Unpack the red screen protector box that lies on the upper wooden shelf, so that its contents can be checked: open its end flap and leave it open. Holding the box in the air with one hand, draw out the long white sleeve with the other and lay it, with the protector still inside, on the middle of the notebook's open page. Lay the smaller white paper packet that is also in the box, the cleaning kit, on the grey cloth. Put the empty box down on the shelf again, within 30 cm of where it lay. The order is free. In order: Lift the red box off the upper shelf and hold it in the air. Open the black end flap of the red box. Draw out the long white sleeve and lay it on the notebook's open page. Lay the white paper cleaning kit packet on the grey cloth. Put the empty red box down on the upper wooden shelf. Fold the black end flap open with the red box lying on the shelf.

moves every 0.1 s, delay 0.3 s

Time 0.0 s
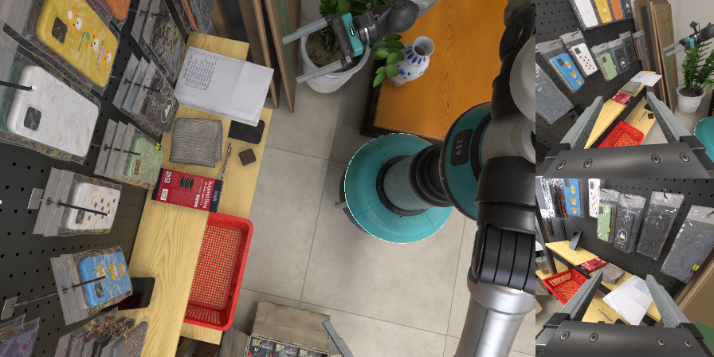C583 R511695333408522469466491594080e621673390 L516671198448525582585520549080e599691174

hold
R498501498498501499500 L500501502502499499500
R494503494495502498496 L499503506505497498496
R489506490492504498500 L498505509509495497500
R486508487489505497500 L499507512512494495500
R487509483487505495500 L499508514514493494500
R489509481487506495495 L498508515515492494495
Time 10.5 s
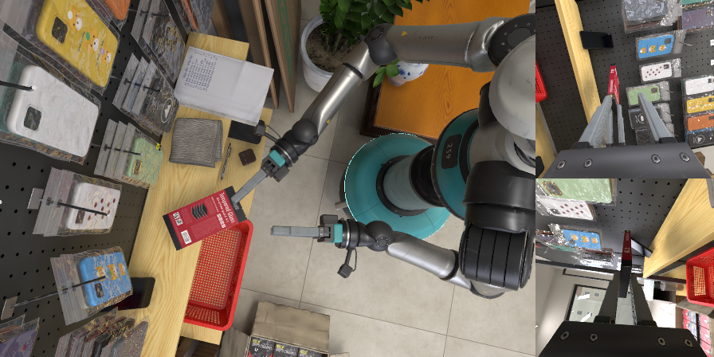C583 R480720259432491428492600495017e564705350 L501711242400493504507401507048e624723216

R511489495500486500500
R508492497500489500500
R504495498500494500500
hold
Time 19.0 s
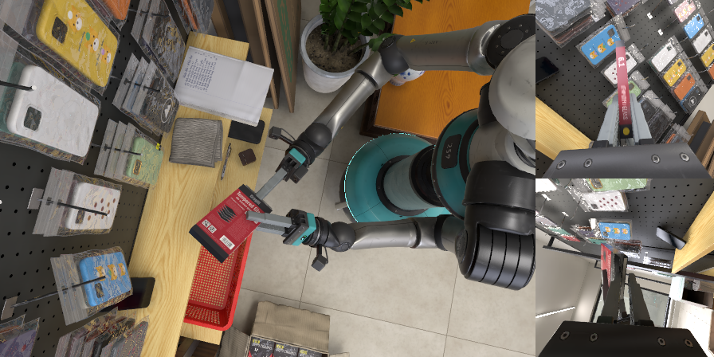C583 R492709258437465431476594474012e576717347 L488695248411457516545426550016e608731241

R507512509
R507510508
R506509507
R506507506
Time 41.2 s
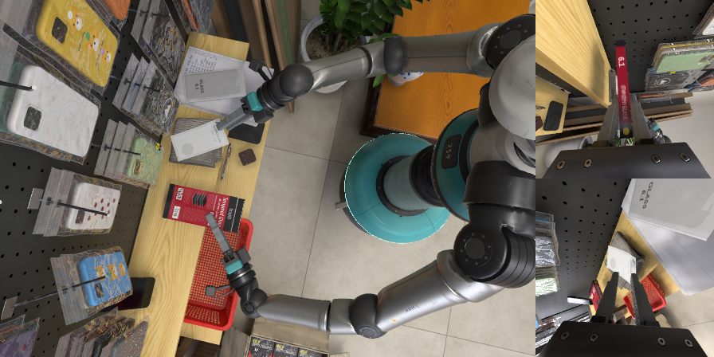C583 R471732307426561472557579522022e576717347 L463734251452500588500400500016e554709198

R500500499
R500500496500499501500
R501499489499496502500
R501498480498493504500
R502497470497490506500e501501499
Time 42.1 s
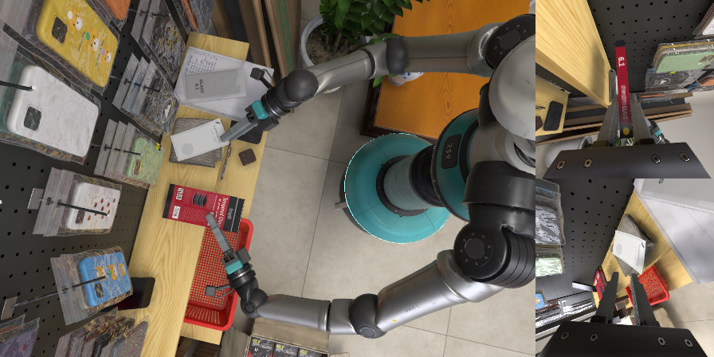C583 R473731296426555461548584526022e577717347 L463734251452500588500400500016e554709198

R516480445488486517500
R518476447486488518500
R518473454485491518500
R518472461484495517500
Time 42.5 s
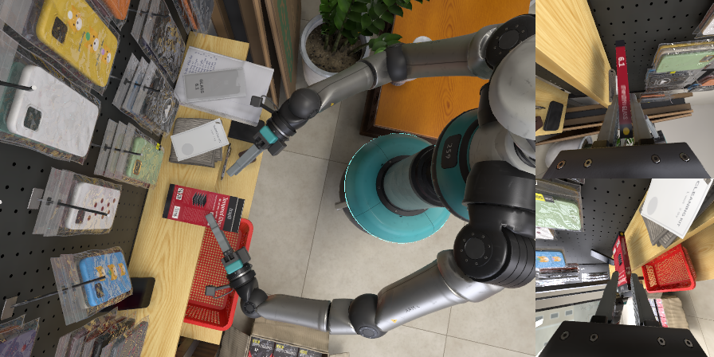C583 R478725273430533437524594522022e578720343 L463734251452500588500400500016e554709198

R516473470484500515500
R514478479484505514500
R510484488486509511500e506505490
R507491496488513507500e507506488
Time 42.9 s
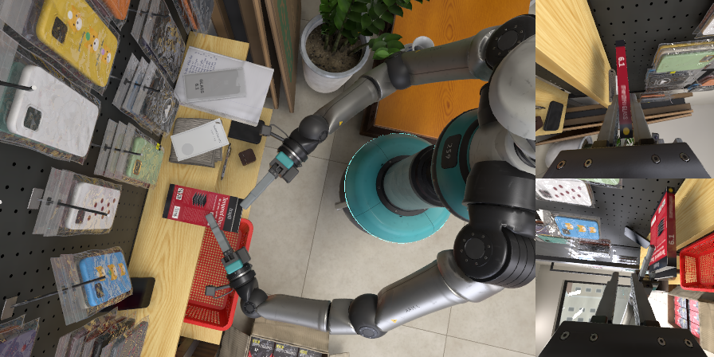C583 R486713254433499426497600501022e580722339 L463734251452500588500400500016e554709198

R504499501491516504500e506505489
R502510506494518500500e506505490
R502516509497519497500e506504490
R503523511500519494500e506504491
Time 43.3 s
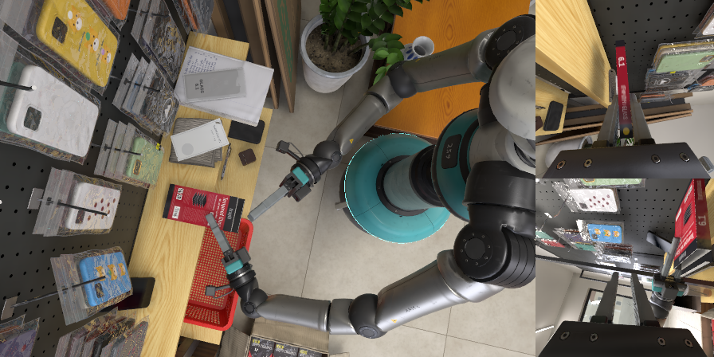C583 R490708249424476440482597483022e583724334 L463734251452500588500400500016e554709198

R505528511503517492500e506503491
R506530510505515491500e505503492
R507528509506514491500e504503492
R508526508506511491500e504502493
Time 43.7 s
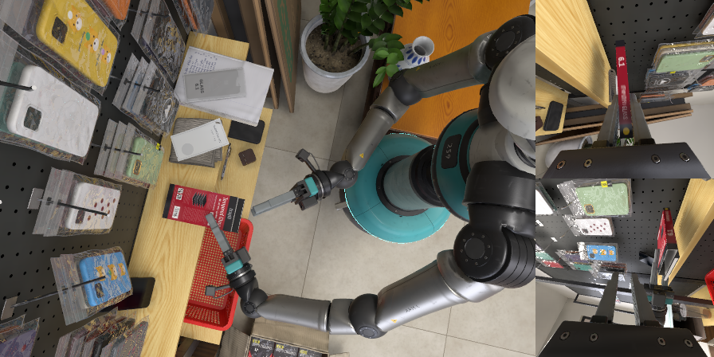C583 R491716253409479464483598486022e585726330 L463734251452500588500400500016e554709198

R508522506505508492500e504501495
R506517504504506494500e502501496
R504511503503504496500e501501497
R502505502
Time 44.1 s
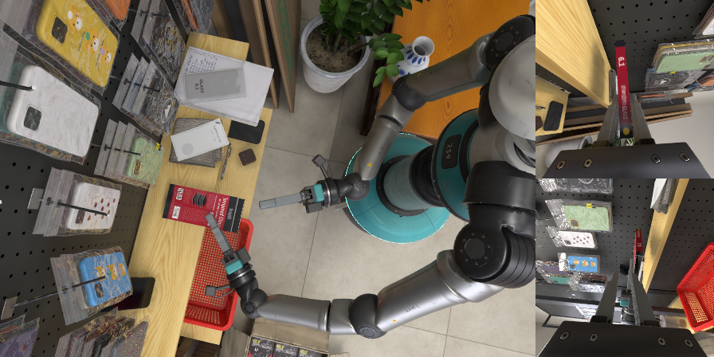C583 R495728257402494481495600496022e587727327 L463734251452500588500400500016e554709198

hold
hold
hold
R494501499500500500514
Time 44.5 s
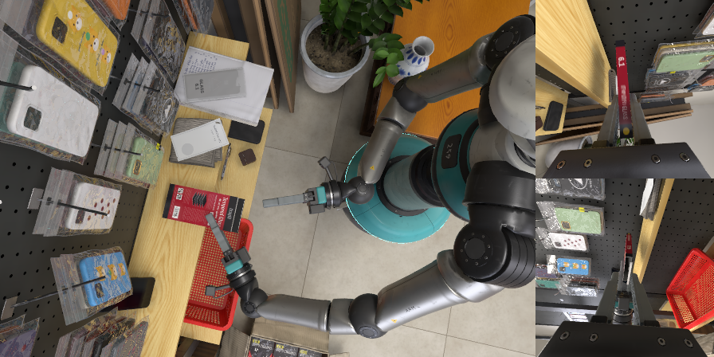C583 R496732258401500485500600500022e588728326 L463734251452500588500400500016e554709198

R486503497
R480504496
R477504495
R476503496
R478501496
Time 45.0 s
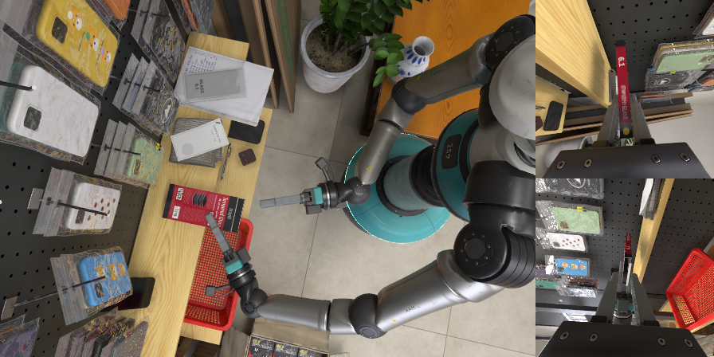C583 R493733258401500486500600500022e586727325 L463734251452500588500400500016e554709198

R479500497
R479501497500500499500
R483500498
R488500498
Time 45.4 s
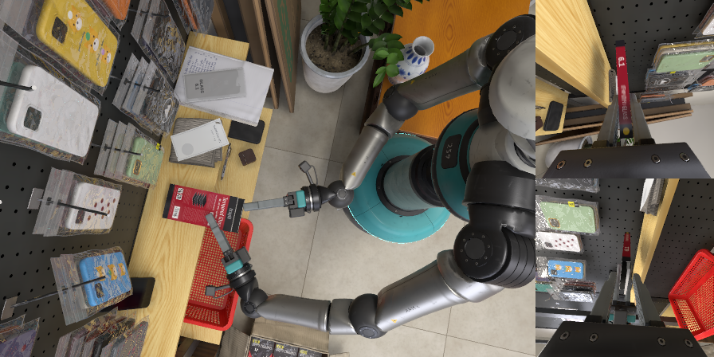C583 R483734256401499486499600500034e580724320 L463734251452500588500400500016e554709198

R493501499
hold
hold
R501499500500500500464
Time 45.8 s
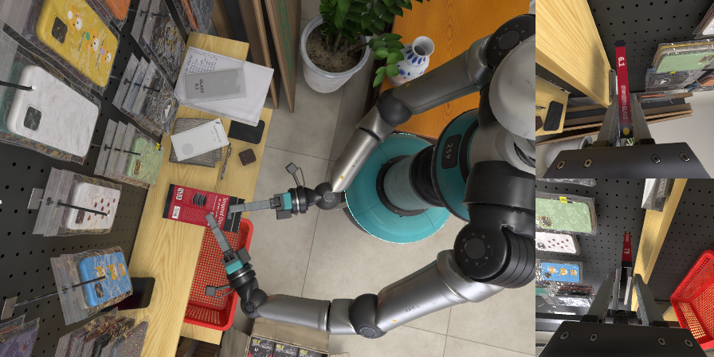C583 R476734255401500486500600500036e575722316 L463734251452500588500400500016e554709198

hold
hold
hold
hold
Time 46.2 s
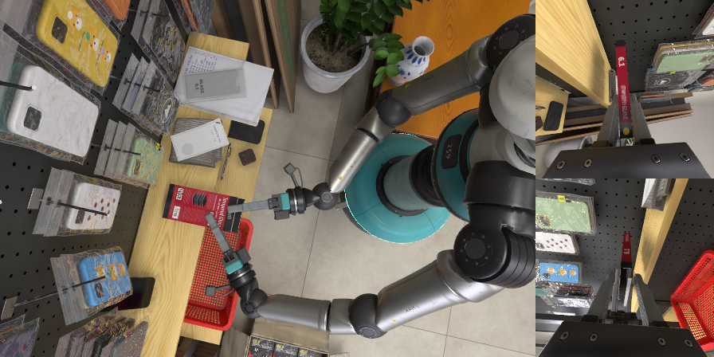C583 R475734255401500486500600500033e575721316 L463734251452500588500400500016e554709198

hold
hold
hold
hold
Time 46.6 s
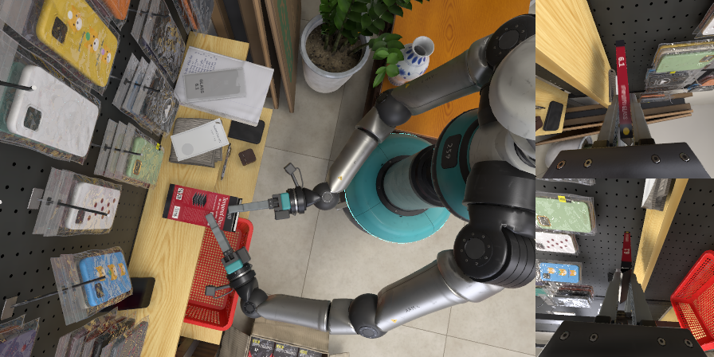C583 R475734255401500486500600500016e575721316 L463734251452500588500400500016e554709198

L500500500500501500521
hold
hold
hold
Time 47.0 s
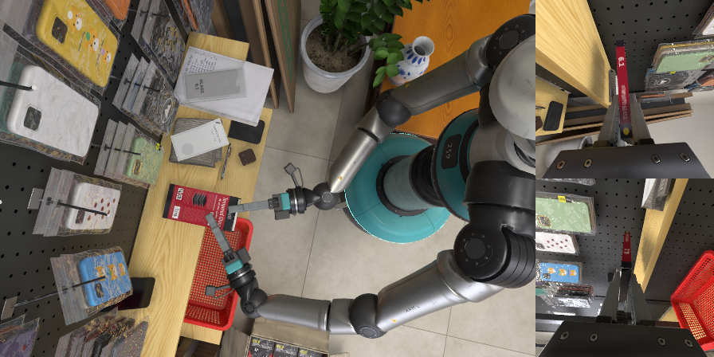C583 R475734255401500486500600500015e575721316 L463734251452500588500400500015e554709198

hold
hold
L505500491500500500504
L513500476
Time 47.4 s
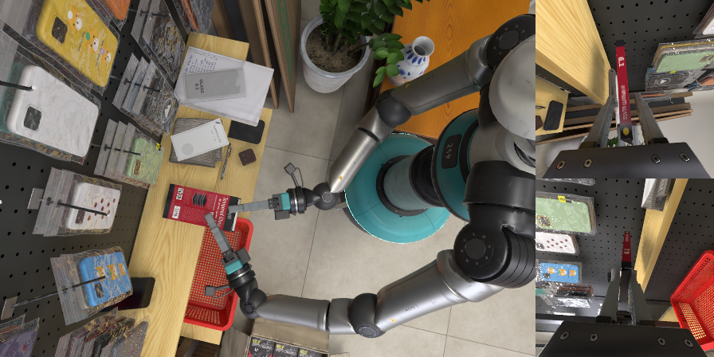C583 R475734255401500486500600500015e575721316 L463734251453500588500400500036e554709198

R500500500 L519500465500500500507e519500482
L520500463
L515500472500500500500
L507500487
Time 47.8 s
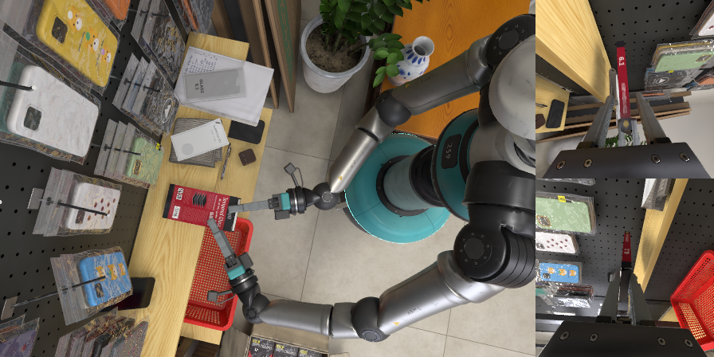C583 R475734255401500486500600500015e575721316 L465734246453500588500400500040e556708195

L502500497
L500500500
hold
R497502504 L503499494
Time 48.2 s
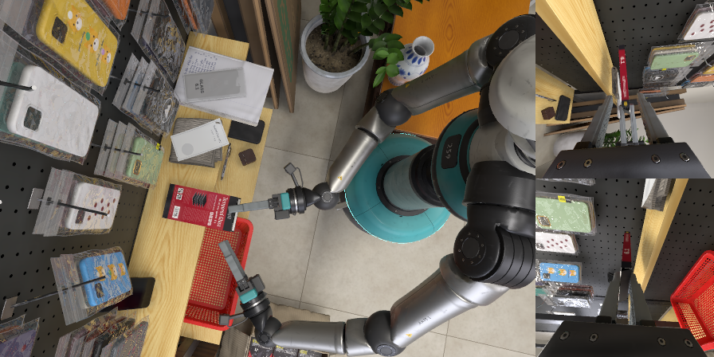C583 R475734255401500486500600500015e575722316 L472734235452500588500400500044e562708189

R492505511500500501500 L509497483
R486508519500500502500 L513495474e512497489
R483513523499500502500 L515494472e513497490
R485514520 L512495479
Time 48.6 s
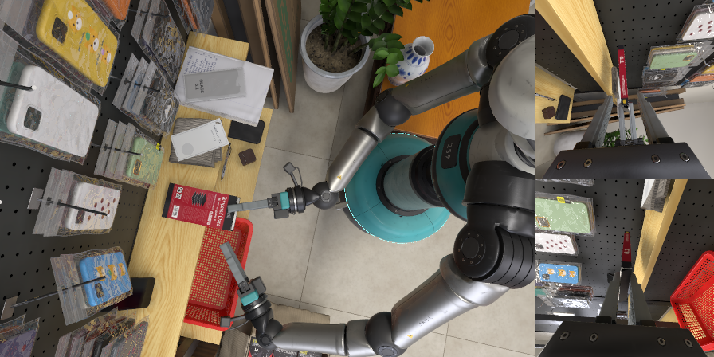C583 R474735256401500486500600500015e575721316 L473734233452500588500400500044e563707189

R490512511
R495512504501500499500
R497512500501500498500 L500500500
R498511500
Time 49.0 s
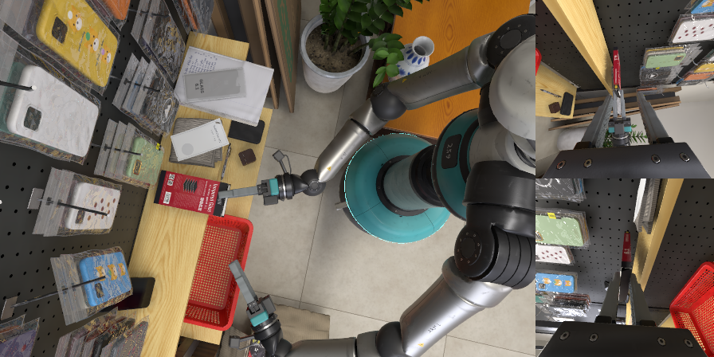C583 R468740265401498486498600499015e572719319 L478731223452500588500400500044e568706184

R498508500500500499500
R499505500
hold
hold
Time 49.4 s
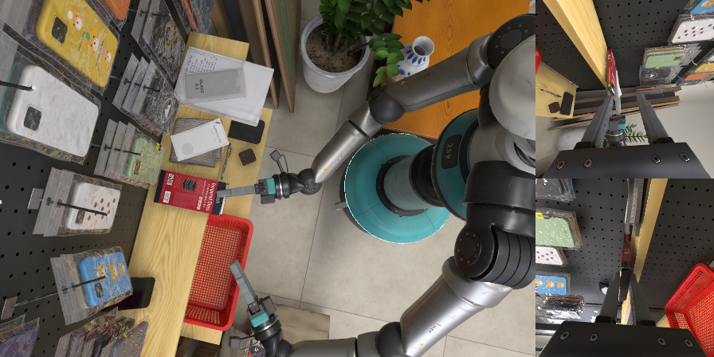C583 R466745265401499486499600500015e570718317 L478731223453500588500400500044e568706184

R500500500
hold
R500500500500500500519
hold
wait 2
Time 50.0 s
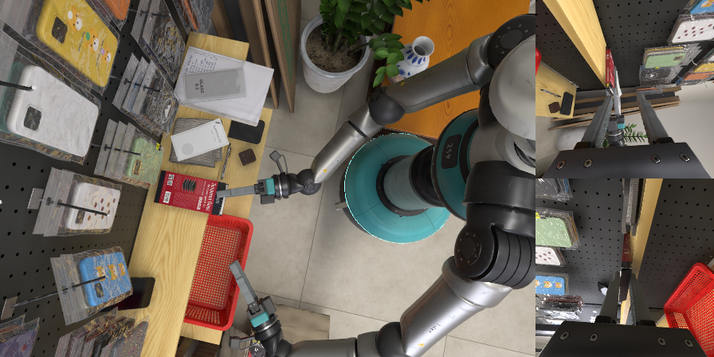C583 R466746265401500486500600500015e570718316 L478731223453500588500400500044e568706184

hold
hold
R504501501
R511501502
R515502502
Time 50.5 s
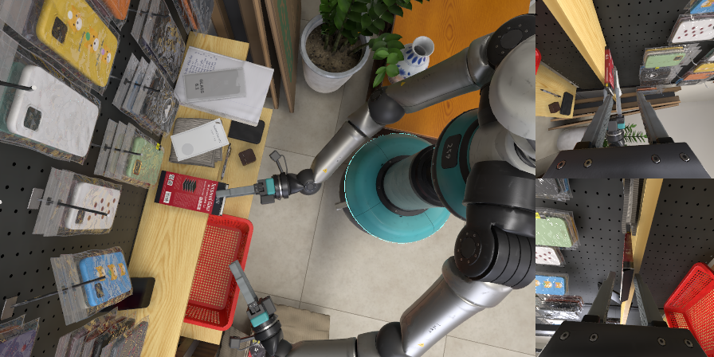C583 R466746265401500486500600500034e570718316 L478731223453500588500400500044e568706184

R514503502
R511506501
R506509501
R503512500
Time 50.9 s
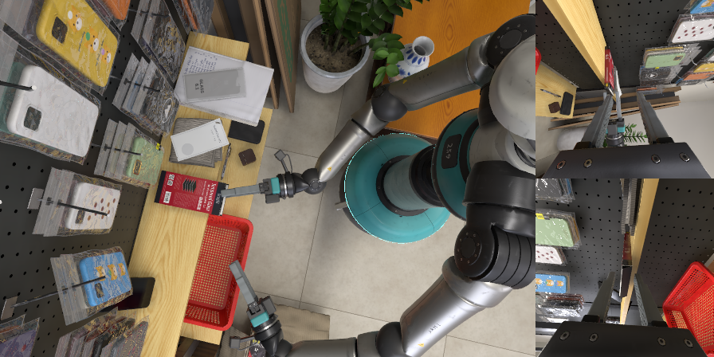C583 R470746266401500486500600500034e573720319 L478731223453500588500400500044e568706184

R501512499
R502510500
R504504501
R505501501
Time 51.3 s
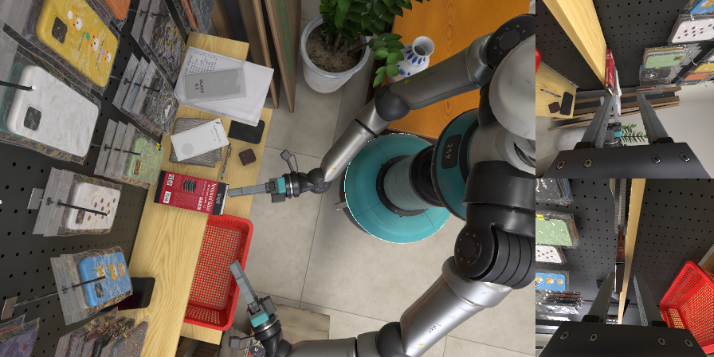C583 R473750266401500485500600500034e575721319 L478731223453500588500400500044e568706184

hold
R500500500
hold
hold
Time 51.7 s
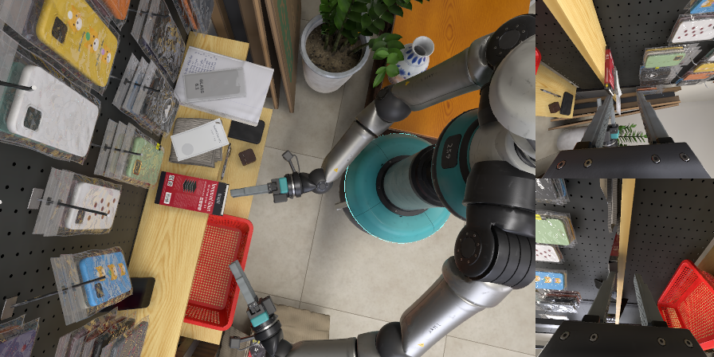C583 R475752266401500485500600500034e575722319 L478731223453500588500400500044e568706184

R507498501500500498500
R514495502501500495503
R518489504501500491500e516509523
R518483503502500488500e514506523
R516479503502500485500e508502519
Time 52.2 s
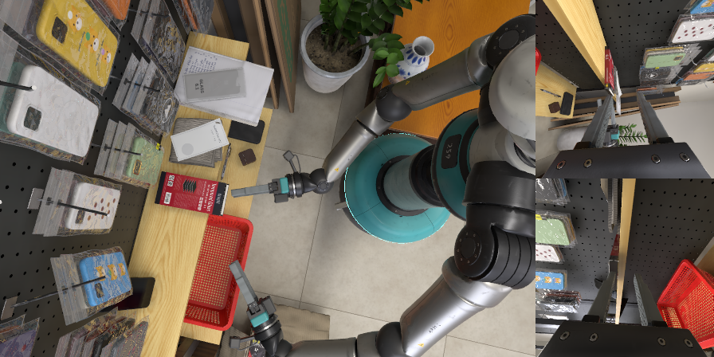C583 R476752266401501486501600500034e577723320 L478731223453500588500400500044e568706184

R512478501502500485503
R510482500502499487500
R508488500502499490500
R504494501501500494500
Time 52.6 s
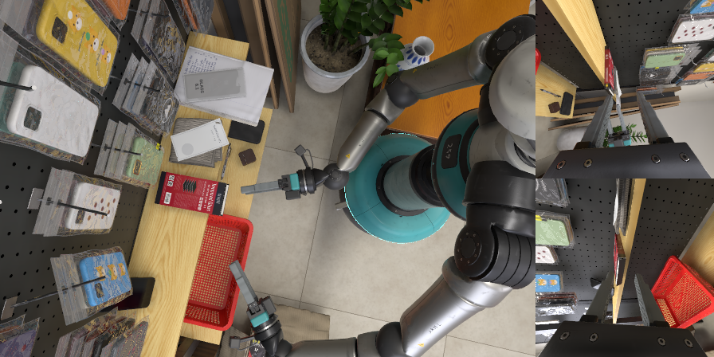C583 R484745268403519486519598502037e582725329 L478731223453500588500400500044e568706184

hold
hold
hold
R496501497500503498500
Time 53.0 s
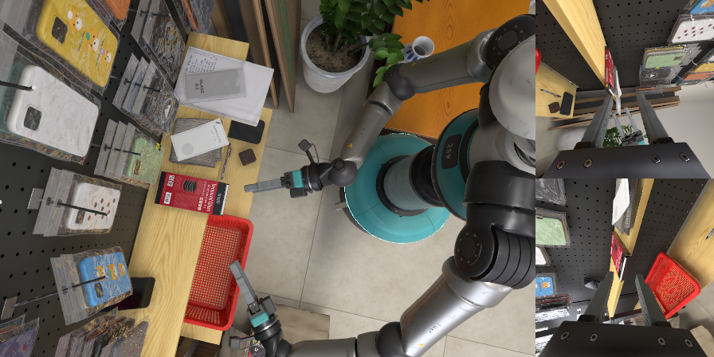C583 R487740268407534486534594505040e580724332 L478731223453500588500400500044e568706184

R491503495500507496497
R486505493500511494500
R485506493500512493500
R491504495500508495500e486492481
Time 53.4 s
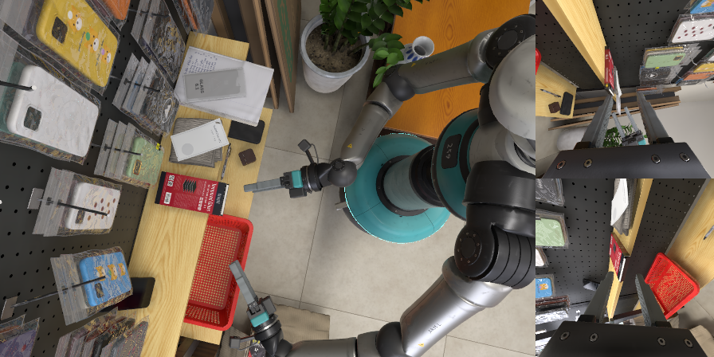C583 R486740268407536488535593504040e580724331 L478731223453500588500400500044e568706184

Re486492500
R499501500500501499500e487492506
R493503497500505496500e487490489
R488506493500510493500e486487471
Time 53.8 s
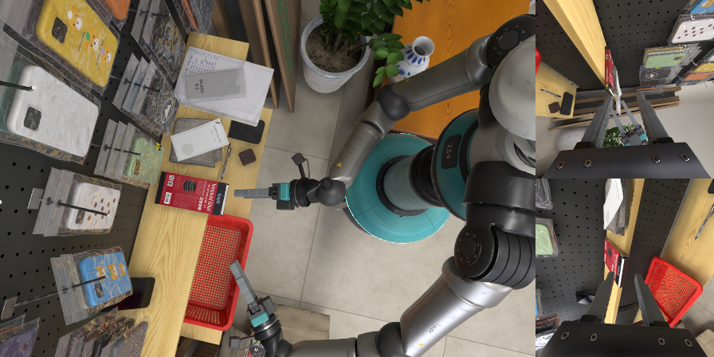C583 R481742265410543501543590498037e574721319 L478731223453500588500400500044e568706184

R491504493500508495500e485486479
Re485488498
Re485488508
Re485487509
